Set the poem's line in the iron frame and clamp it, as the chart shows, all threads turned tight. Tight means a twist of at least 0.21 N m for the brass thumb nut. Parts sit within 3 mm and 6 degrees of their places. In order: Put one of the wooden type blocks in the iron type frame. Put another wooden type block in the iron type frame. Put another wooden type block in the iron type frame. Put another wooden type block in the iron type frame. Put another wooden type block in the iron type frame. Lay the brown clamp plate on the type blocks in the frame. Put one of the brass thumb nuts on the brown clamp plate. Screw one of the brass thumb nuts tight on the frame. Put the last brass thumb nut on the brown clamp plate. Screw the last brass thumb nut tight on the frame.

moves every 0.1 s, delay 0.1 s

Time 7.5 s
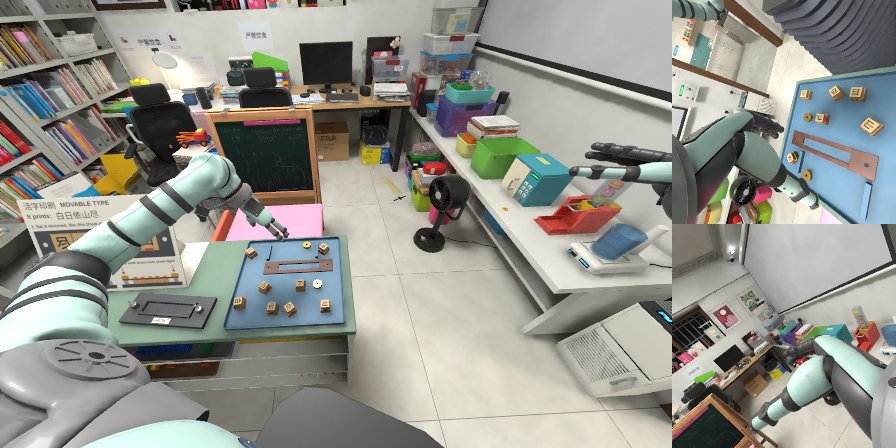C544 R584544326438516577578503563080t513490603i518589604m503590605e619585228 L444612360498596529412484545081t513510603i518411604m503410605e385577302

L500498500504512501500
hold
L500498499500501500500
hold
hold
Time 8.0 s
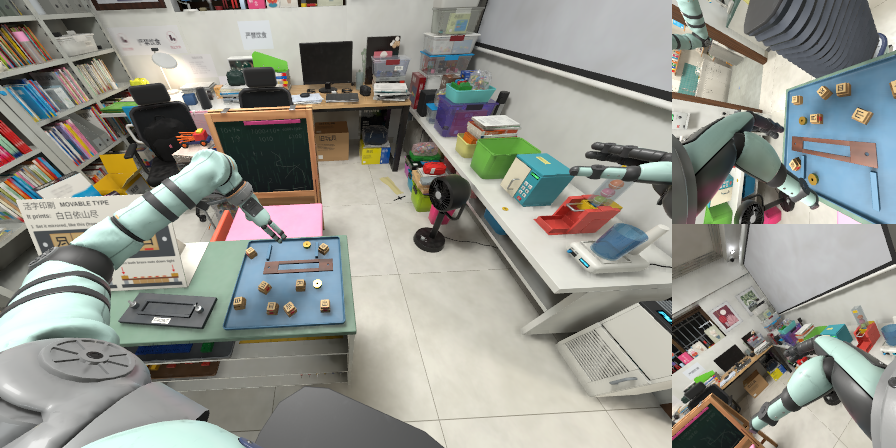C544 R584543326438516577578503563080t513490603i518589604m503590605e619585228 L444611360502594533421482558081t513510603i518411604m503410605e386576303

hold
hold
hold
L500497498
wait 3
L501501495t500495501i500505501m500505500
L503504489500501500500t500490501i500510501m500511500
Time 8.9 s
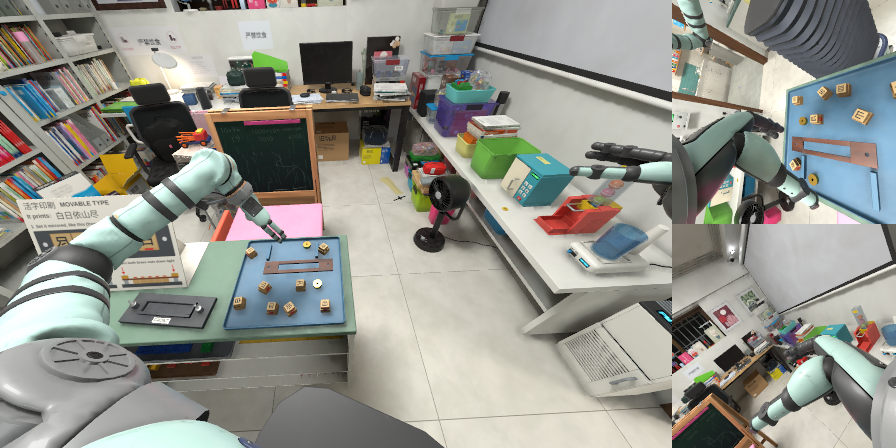C544 R584543326438516577578503563080t513490603i518589604m503590605e619585228 L444611360502594533420482558081t513510603i518411604m503410605e385576303

L506509481500502500500t500489501i500512501m500512500
L509514472500503500500t500488500i500511500m500512500
L512520463500505501500t500489500i500511500m500512500
L514525457498507501500t500497500i500501500m500501500
L514527457496507500500t500487499i500508499m500505499
